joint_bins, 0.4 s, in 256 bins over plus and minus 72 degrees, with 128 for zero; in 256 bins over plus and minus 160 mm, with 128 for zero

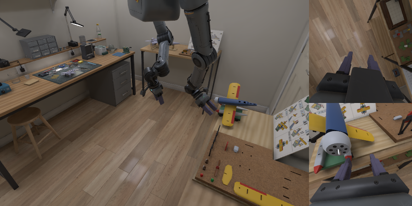R joints 27 -1 -101 39 -10 -89 -22, 365 -162 872, 43 -73 -53, -86 -51 0, 56. L joints 24 -2 -122 86 -68 -84 -165, 49 -10 930, 34 4 -94, 11 -99 0, 48. Torso joints 730. Base. Camera -323 -897 1534, 30 78 -55, 94 -35 1

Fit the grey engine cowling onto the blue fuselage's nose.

128 128 128 128 127 128 129 151 128 128 128 128 128 127 127 129 122 128 128 128
